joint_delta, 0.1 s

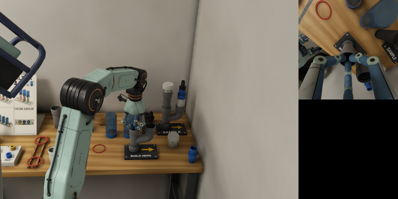R joints 8 7 89 2 71 42, 472 -60 142, 1 0 -100, 63 -78 0, 9, tips 0 -15 142, 10 5 142, -10 5 142. Torso joints 85. Base. Camera -528 -415 896, 83 24 -50, 30 -95 4

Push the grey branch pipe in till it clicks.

R500496476500533499604t500454503i548530502m450530501 B500500500
